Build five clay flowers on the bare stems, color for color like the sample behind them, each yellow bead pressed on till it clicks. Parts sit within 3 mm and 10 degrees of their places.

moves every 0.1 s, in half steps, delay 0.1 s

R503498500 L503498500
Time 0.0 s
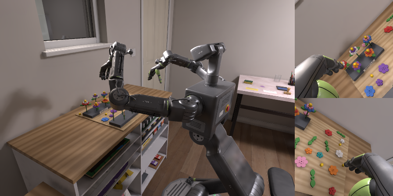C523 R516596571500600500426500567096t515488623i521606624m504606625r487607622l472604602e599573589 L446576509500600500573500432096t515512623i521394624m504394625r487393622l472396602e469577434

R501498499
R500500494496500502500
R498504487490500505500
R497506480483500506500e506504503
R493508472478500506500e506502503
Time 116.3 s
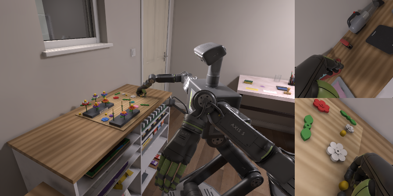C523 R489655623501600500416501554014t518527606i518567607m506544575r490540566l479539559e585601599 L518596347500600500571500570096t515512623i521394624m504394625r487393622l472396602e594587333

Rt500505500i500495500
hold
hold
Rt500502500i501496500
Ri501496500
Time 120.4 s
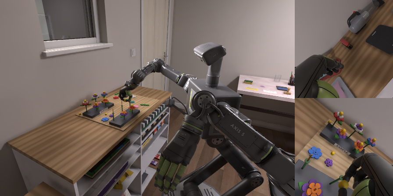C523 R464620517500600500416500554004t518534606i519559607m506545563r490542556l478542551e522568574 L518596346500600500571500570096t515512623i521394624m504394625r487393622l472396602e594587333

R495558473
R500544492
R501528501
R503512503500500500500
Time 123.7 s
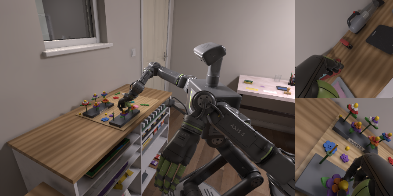C523 R463635511500600500416500554009t518530606i518562607m506545564r490542557l478541552e515573568 L518596346500600500571500570096t515512623i521394624m504394625r487393622l472396602e594587333

Rm500500506r500499506l501498505
Rm500500506
Rm500500505r500500504l500500503
Rm500499504r500500502l500500503
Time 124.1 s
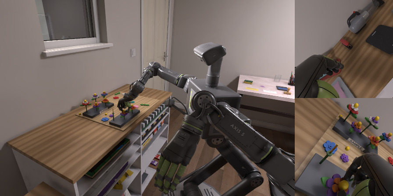C523 R463635511500600500416500554010t518529606i518564607m506544569r490541562l479539556e515573568 L518596346500600500571500570096t515512623i521394624m504394625r487393622l472396602e594587333

Ri500501500r500500502l500500502
R500488503m500500502r500500502
R500478503l500500501
R501474501r500500501
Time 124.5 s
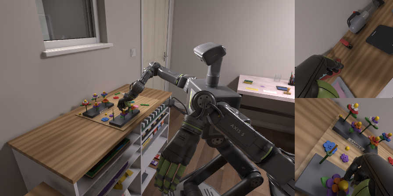C523 R463634511500600500416500554010t518529606i518565607m506543573r490541565l478539558e515573568 L518596346500600500571500570096t515512623i521394624m504394625r487393622l472396602e594587333

R500478500
R500486500
hold
hold
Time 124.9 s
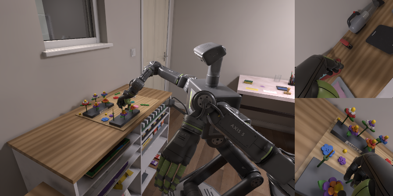C523 R462630511500600500416500554011t518529606i518565607m506544574r490541566l478539559e515571568 L518596346500600500571500570096t515512623i521394624m504394625r487393622l472396602e594587333

Rt500505500i500495500
hold
Ri500495500
Rt500502500i501495500
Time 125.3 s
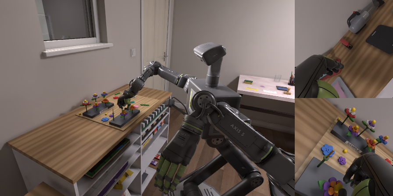C523 R462630511500600500416500554004t518533606i518561608m506544574r490541566l478539559e515571568 L518596346500600500571500570096t515512623i521394624m504394625r487393622l472396602e594587333

Ri501495500
Rt500502500i501495500
Rt500503500i500495500
Rt500503500i500495500
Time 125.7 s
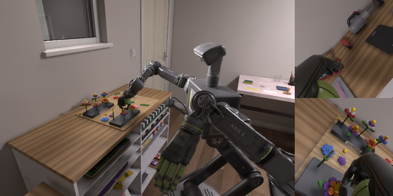C523 R462630511500600500416500554000t518535607i519555608m506544574r490541566l478539559e515571568 L518596346500600500571500570096t515512623i521394624m504394625r487393622l472396602e594587333

Rt500503500i500497500
Rt499503500
Rt500504500
R501500501t500505500
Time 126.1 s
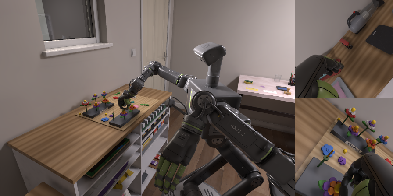C523 R462630511500600500416500554000t517539607i519552608m507544574r490541566l478539559e515571568 L518596346500600500571500570096t515512623i521394624m504394625r487393622l472396602e594587333

Rt500501499i500498499l501500500
R501502501t501502498i501496498m500500498r500500498l501500498
R500502503m500500497r500500497
R500506503t500502498m500500497r500500497l500500498
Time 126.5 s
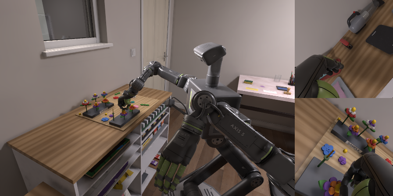C523 R462630511500600500416500554000t518540607i519551608m507544573r490541564l479539558e515571568 L518596346500600500571500570096t515512623i521394624m504394625r487393622l472396602e594587333

R501508501m500500497r500500497l500501498
R503514503t500504498i500496498
R503522503t501507497i501494497m500500497r500501498l500501498
R503528503t502510496i502492496m500500497r500501498l500501498
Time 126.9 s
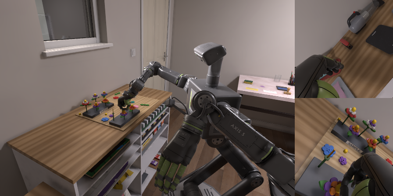C523 R462631511499600500416499554000t517540605i519550606m507544570r490541561l479540556e515572568 L518596346500600500571500570096t515512623i521394624m504394625r487393622l472396602e594587333

R504530504m500500497r500500497l501501498e497504497
R504530504m500500497r500501497l501501498
Rt502509497m500500497l500501498
Rr500501498l500500498
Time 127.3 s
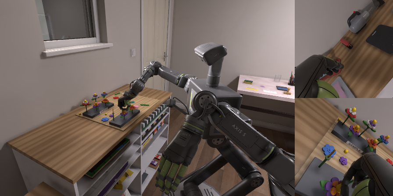C523 R462632511498600499416498554000t517540604i519551606m507544566r490542558l479541553e515572568 L518596346499600500571500570096t515512623i521394624m504394625r487393622l472396602e594587333

Rm500501498l500500498
R503528506
R503520506t501504499i500497499m500500502r500500501l500500501
R503512506t501495502i499507501m500497504r500497503l501499503
R503504506t500489503i498513502m500499506r500499505l501498507
R503494503t500492503i498510503m500500505r500499504l500499504
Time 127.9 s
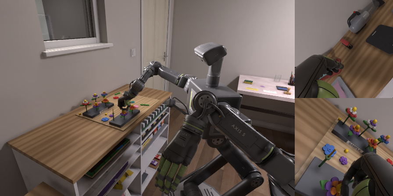C523 R462632511499600499416499554000t518540604i519552605m507543566r490541558l478541552e515572568 L518596346500600500571500570096t515512623i521394624m504394625r487393622l472396602e594587333

R504484501t499486503i498510501m500500504r500500503
R503474503m499500505r500500502l500500502
R502458510500504500500t500496500r500500502
R499444521500508500500i500501500r500500502
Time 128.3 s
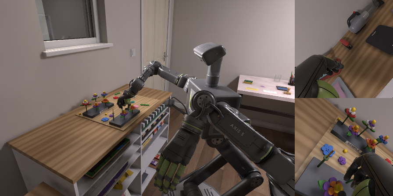C523 R462629511500600500416500554013t517526607i517566607m507543572r490540563l478540557e515571568 L518596346500600500571500570096t515512623i521394624m504394625r487393622l472396602e594587333

R499442548500516500500r500500502l500500501
R498452575500524500500t500501500r500500502e532484530
R497470596500532500500e537494537
R496488606500536500500l500499501e535508538
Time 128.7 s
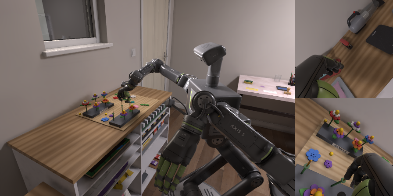C523 R462618520500600500422500563013t517527607i517567607m506543574r490540565l478540559e520567572 L518596346500600500571500570096t515512623i521394624m504394625r487393622l472396602e594587333

R495504611500536500500e534516537
R495514611503536500500
R496522606503536500500
R496526603500534500500
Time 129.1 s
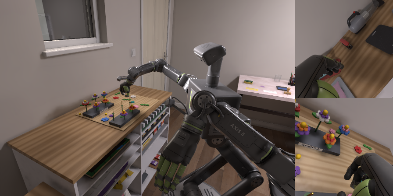C523 R461619546500600500445500583013t517527607i517567607m506543574r490540566l478539560e529571582 L518596347500600500571500570096t515512623i521394624m504394625r487393622l472396602e594587333

R495530605500534500500
R496532606501534499500e519516518
R498536602503534500500
R496538601501534501500
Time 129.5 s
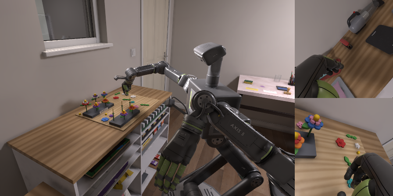C523 R460625566501600500464500593013t517527607i517567607m506543574r490540566l478539560e532575585 L518596347500600500571500570096t515512623i521394624m504394625r487393622l472396602e594587333

R497544599500534500500
R496546598500534500500
R496548592501532501500e496512499
R499550586503528500500
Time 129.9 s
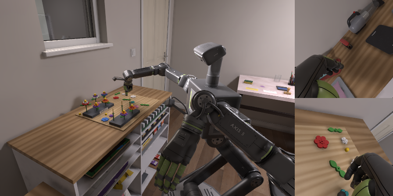C523 R459634587501600500489500599013t517527607i517567607m506543574r490540566l478539560e534580587 L518596347500600500571500570096t515512623i521394624m504394625r487393622l472396602e594587333

R498546572503524500500
R499544554500518500500
R500532530501510501500
R500520514501504501500
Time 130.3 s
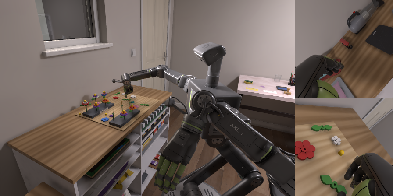C523 R458646604501600500508500600013t517527607i517567607m506543574r490540566l478539560e531583586 L518596347500600500571500570096t515512623i521394624m504394625r487393622l472396602e594587333

R502508504
hold
hold
hold
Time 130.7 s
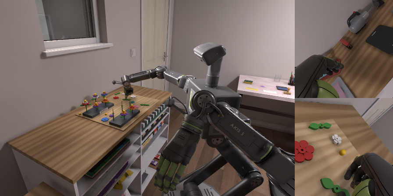C523 R458648605501600501509499600013t517527607i517567607m506543574r490540566l478539560e531584586 L518596347500600500571500570096t515512623i521394624m504394625r487393622l472396602e594587333

hold
R501498499
hold
R501498499500502500500
hold
R501498499500500500500
hold
R500502500
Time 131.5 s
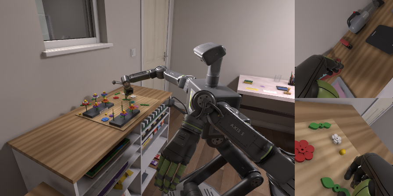C523 R458648604501600501509499600013t517527607i517567607m506543574r490540566l478539560e531584585 L518596347500600500571500570096t515512623i521394624m504394625r487393622l472396602e594587333

R500510500
R500518500
R501522501
R501522501
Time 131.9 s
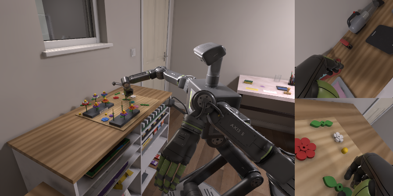C523 R458651604501600501509499600013t517527607i517567607m506543574r490540566l478539560e530585585 L518596347500600500571500570096t515512623i521394624m504394625r487393622l472396602e594587333

R503518500
R501510499
R503506500
R501502501
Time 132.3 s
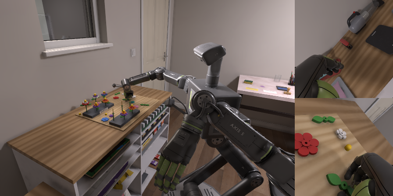C523 R458654604501600501509499600013t517527607i517567607m506543574r490540566l478539560e530586585 L518596347500600500571500570096t515512623i521394624m504394625r487393622l472396602e594587333

hold
hold
Rt500505500i500495501
hold
hold
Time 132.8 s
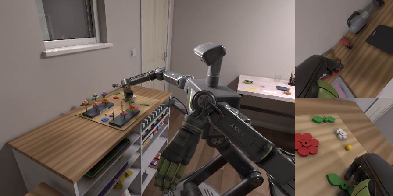C523 R458654605501600501509499600009t517529607i518565608m506543574r490540566l478539560e530586585 L518596347500600500571500570096t515512623i521394624m504394625r487393622l472396602e594587333

Ri500495500
R501502499t500501500i501495500
Rt500502500i500495500
Rt500499500i500499500
